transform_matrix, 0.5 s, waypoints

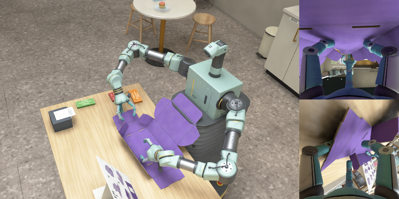R 463 -220 846, -1 65 -76, 0 76 65, 70, tips 0 -43 146, 37 22 146, -37 22 145. L 481 55 835, -4 -79 -61, 88 26 -39, 80, tips 0 48 146, 42 -24 147, -42 -24 146. Base. Camera 1046 907 2127, -41 -62 -67, -85 52 4
right matrix: -1.000 -0.003 -0.014 0.463 -0.012 0.763 0.647 -0.220 0.008 0.647 -0.763 0.846; gripper: 0.070; thumb: 0.000 -0.043 0.146; index: 0.037 0.022 0.146; middle: -0.037 0.022 0.145
left matrix: -0.469 0.882 -0.036 0.481 0.555 0.262 -0.790 0.055 -0.687 -0.391 -0.612 0.835; gripper: 0.080; thumb: 0.000 0.048 0.146; index: 0.042 -0.024 0.147; middle: -0.042 -0.024 0.146
base: 0.000 0.000 0.000

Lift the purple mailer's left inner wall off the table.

right matrix: -1.000 -0.002 -0.013 0.464 -0.010 0.749 0.662 -0.194 0.009 0.663 -0.749 0.904; middle: -0.037 0.021 0.145
left matrix: -0.466 0.884 -0.038 0.479 0.559 0.261 -0.787 0.055 -0.686 -0.388 -0.616 0.825; gripper: 0.097; thumb: 0.000 0.055 0.146; index: 0.062 -0.023 0.146
